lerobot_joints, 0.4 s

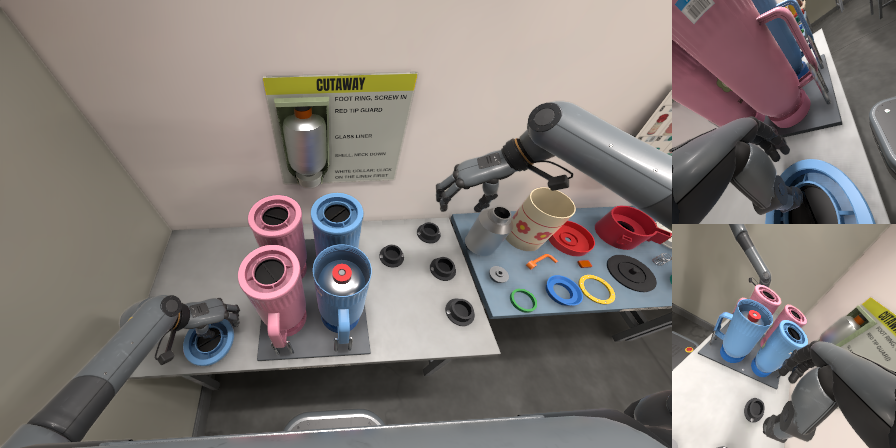R joints 33 74 -34 97 111 -69 -60, 544 -313 378, 0 0 -100, 20 98 0, 60, tips 17 8 124, 27 85 125, 6 85 125, -13 40 67. L joints -8 39 -20 88 72 -48 -66, 401 300 61, 0 0 -100, -51 86 0, 48, tips 17 -15 124, 27 -79 125, 6 -80 124, -13 -40 67. Torso joints 803. Base. Camera 125 -4 870, 61 -3 -79, -5 -100 0
{"right_j1.pos": 32.8, "right_j2.pos": 74.3, "right_j3.pos": -33.7, "right_j4.pos": 96.6, "right_j5.pos": 110.6, "right_j6.pos": -68.8, "right_j7.pos": -60.4, "right_grip.pos": 62, "right_thumb_x.pos": 16.9, "right_thumb_y.pos": 8.2, "right_thumb_z.pos": 123.7, "right_index_x.pos": 27.0, "right_index_y.pos": 84.8, "right_index_z.pos": 125.0, "right_middle_x.pos": 5.6, "right_middle_y.pos": 84.6, "right_middle_z.pos": 124.7, "right_ring_x.pos": -13.1, "right_ring_y.pos": 40.4, "right_ring_z.pos": 66.6, "left_j1.pos": -7.8, "left_j2.pos": 39.1, "left_j3.pos": -19.7, "left_j4.pos": 88.2, "left_j5.pos": 71.7, "left_j6.pos": -47.9, "left_j7.pos": -66.3, "left_grip.pos": 50, "left_thumb_x.pos": 17.0, "left_thumb_y.pos": -14.7, "left_thumb_z.pos": 123.8, "left_index_x.pos": 26.5, "left_index_y.pos": -79.4, "left_index_z.pos": 124.7, "left_middle_x.pos": 5.6, "left_middle_y.pos": -79.5, "left_middle_z.pos": 124.4, "left_ring_x.pos": -13.1, "left_ring_y.pos": -40.0, "left_ring_z.pos": 66.7, "t1.pos": 802.5, "forward.pos": 0.0, "left.pos": 0.0, "turn_left.pos": 0.0}

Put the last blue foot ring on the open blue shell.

{"right_j1.pos": 32.8, "right_j2.pos": 74.2, "right_j3.pos": -33.7, "right_j4.pos": 96.5, "right_j5.pos": 110.6, "right_j6.pos": -68.8, "right_j7.pos": -60.4, "right_grip.pos": 63, "right_thumb_x.pos": 17.1, "right_thumb_y.pos": 7.8, "right_thumb_z.pos": 123.6, "right_index_x.pos": 27.3, "right_index_y.pos": 84.9, "right_index_z.pos": 125.0, "right_middle_x.pos": 5.6, "right_middle_y.pos": 84.7, "right_middle_z.pos": 124.8, "right_ring_x.pos": -13.2, "right_ring_y.pos": 40.4, "right_ring_z.pos": 66.7, "left_j1.pos": -7.0, "left_j2.pos": 37.1, "left_j3.pos": -20.8, "left_j4.pos": 83.7, "left_j5.pos": 72.7, "left_j6.pos": -46.1, "left_j7.pos": -70.1, "left_grip.pos": 51, "left_thumb_x.pos": 17.2, "left_thumb_y.pos": -14.3, "left_thumb_z.pos": 123.8, "left_index_x.pos": 26.5, "left_index_y.pos": -80.0, "left_index_z.pos": 124.7, "left_middle_x.pos": 5.6, "left_middle_y.pos": -79.9, "left_middle_z.pos": 124.4, "left_ring_x.pos": -13.1, "left_ring_y.pos": -40.0, "left_ring_z.pos": 66.2, "t1.pos": 802.5, "forward.pos": 0.0, "left.pos": 0.0, "turn_left.pos": 0.0}
